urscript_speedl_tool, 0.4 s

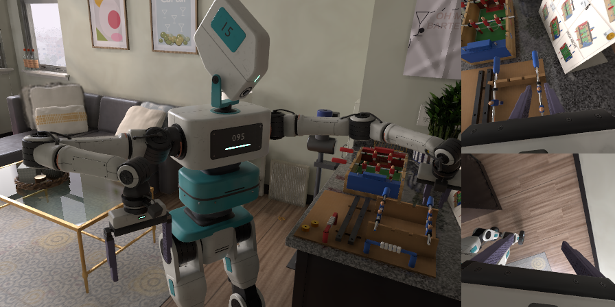R -214 577 750, 0 100 0, -83 0 -56, 128. L 686 532 1049, 25 85 47, 88 1 -48, 34. Base. Camera 655, 1 34 94, 100 -2 0

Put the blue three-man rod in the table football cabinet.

speedl(in_tool([0.000, 0.000, 0.000, 0.00, 0.00, 0.00]), a=5) # right
rq_move(0) # right
speedl(in_tool([-0.006, 0.000, 0.009, 0.00, 0.00, 0.00]), a=5) # left
rq_move(187) # left
set_base([0.000, 0.000, 0.000])
